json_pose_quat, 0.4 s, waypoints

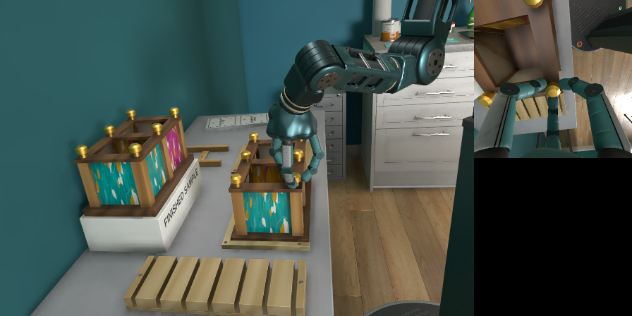R 73 395 155, 0 0 -100, -96 -30 0, 25, tips 0 -21 152, 17 10 152, -18 10 152. Base. Camera -560 735 525, 86 -30 -40, -37 -92 -11
{"arm": {"position": [0.073, 0.395, 0.155], "rotation": [0.001, 0.805, -0.593, 0.000], "gripper": 0.025, "thumb": [0.000, -0.021, 0.152], "index": [0.017, 0.010, 0.152], "middle": [-0.018, 0.010, 0.152]}, "base": [0.000, 0.000, 0.000]}

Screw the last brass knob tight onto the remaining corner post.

{"arm": {"position": [0.074, 0.394, 0.155], "rotation": [0.004, 0.982, -0.187, 0.002], "gripper": 0.019, "thumb": [0.000, -0.019, 0.151], "index": [0.015, 0.009, 0.151], "middle": [-0.014, 0.008, 0.151]}}
